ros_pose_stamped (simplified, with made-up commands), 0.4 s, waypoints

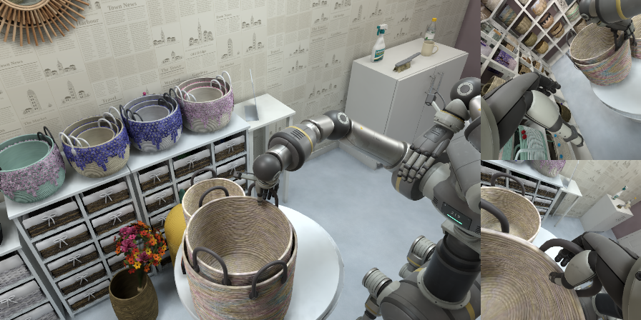R 676 -368 1138, 16 4 -99, -70 -70 -14, 19, tips 13 23 104, 17 55 106, 3 55 105, -11 55 102, -24 57 92. L 428 -62 1352, 0 0 -100, -100 0 0, 81, tips 13 10 103, 18 -89 104, 3 -90 105, -11 -90 102, -24 -88 86. Camera 1154 306 1935, -41 -67 -61, -84 54 -3
right_pose: {position: {x: 0.6761, y: -0.3684, z: 1.1377}, orientation: {x: -0.918, y: 0.387, z: -0.068, w: 0.048}}
right_gripper: {position: 0.0192}
right_thumb: {thumb_x: 0.0128, thumb_y: 0.0234, thumb_z: 0.1042}
right_index: {index_x: 0.0174, index_y: 0.0551, index_z: 0.1056}
right_middle: {middle_x: 0.0028, middle_y: 0.0553, middle_z: 0.1051}
right_ring: {ring_x: -0.0108, ring_y: 0.0554, ring_z: 0.1020}
right_little: {little_x: -0.0237, little_y: 0.0571, little_z: 0.0915}
left_pose: {position: {x: 0.4281, y: -0.0623, z: 1.3522}, orientation: {x: 0.707, y: -0.707, z: 0.000, w: 0.001}}
left_gripper: {position: 0.0806}
left_thumb: {thumb_x: 0.0126, thumb_y: 0.0103, thumb_z: 0.1033}
left_index: {index_x: 0.0177, index_y: -0.0890, index_z: 0.1043}
left_middle: {middle_x: 0.0033, middle_y: -0.0895, middle_z: 0.1053}
left_ring: {ring_x: -0.0105, ring_y: -0.0901, ring_z: 0.1021}
left_little: {little_x: -0.0236, little_y: -0.0879, little_z: 0.0857}

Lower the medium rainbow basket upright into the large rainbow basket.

right_pose: {position: {x: 0.6821, y: -0.3770, z: 1.1383}, orientation: {x: -0.927, y: 0.366, z: -0.054, w: 0.063}}
right_gripper: {position: 0.0193}
right_thumb: {thumb_x: 0.0123, thumb_y: 0.0229, thumb_z: 0.1050}
right_index: {index_x: 0.0174, index_y: 0.0550, index_z: 0.1056}
right_middle: {middle_x: 0.0023, middle_y: 0.0552, middle_z: 0.1048}
right_ring: {ring_x: -0.0109, ring_y: 0.0555, ring_z: 0.1020}
right_little: {little_x: -0.0236, little_y: 0.0572, little_z: 0.0915}
left_pose: {position: {x: 0.4282, y: -0.0622, z: 1.3521}, orientation: {x: 0.707, y: -0.707, z: 0.000, w: 0.002}}
